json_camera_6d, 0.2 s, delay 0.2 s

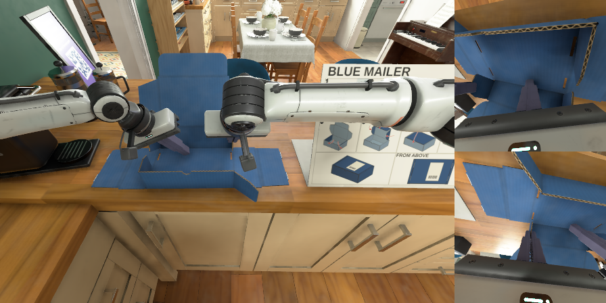R 15 -39 530, -3 12 99, -100 2 -4, 3. L -131 -4 581, 37 35 86, -91 32 26, 0. Base. Head 0 45. Camera 424, 0 -71 -70
{"right": {"position": [0.015, -0.039, 0.530], "rotation": [0.025, 0.992, -0.120, -0.999, 0.021, -0.037], "gripper": 0.003}, "left": {"position": [-0.131, -0.004, 0.581], "rotation": [0.184, 0.880, -0.438, -0.911, 0.319, 0.259], "gripper": 0.000}, "base": [0.000, 0.000, 0.000], "head": [0.000, 0.786]}

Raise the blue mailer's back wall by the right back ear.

{"right": {"position": [0.015, 0.007, 0.544], "rotation": [0.048, 0.994, -0.095, -0.998, 0.043, -0.045], "gripper": 0.003}, "left": {"position": [-0.135, 0.013, 0.593], "rotation": [0.179, 0.868, -0.464, -0.919, 0.316, 0.236], "gripper": 0.000}, "base": [0.000, 0.000, 0.000], "head": [-0.001, 0.785]}
